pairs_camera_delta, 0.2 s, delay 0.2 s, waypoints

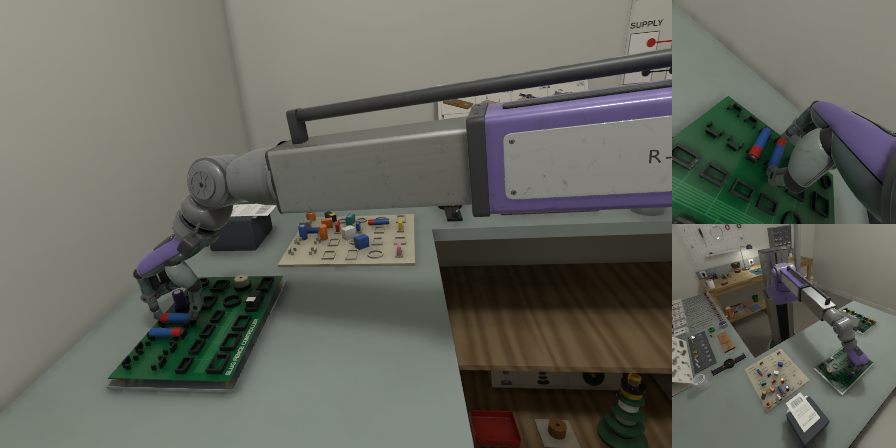R -250 135 625, 8 92 39, -99 2 16, 23, tips 14 16 122, 15 74 123, 7 33 70, -8 29 64, -17 32 56. Base. Camera 376, -10 -92 -38

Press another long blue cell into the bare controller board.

position x=+2 y=+2 z=+1 grip=-15 thumb thumb_x=+1 thumb_y=+10 thumb_z=-1 index index_x=+1 index_y=-10 index_z=-1 middle middle_x=+0 middle_y=+0 middle_z=+1 ring ring_x=+0 ring_y=+0 ring_z=-1 little little_x=+1 little_y=+0 little_z=+2 | base forward=+0 left=+0 turn_left=+0.0
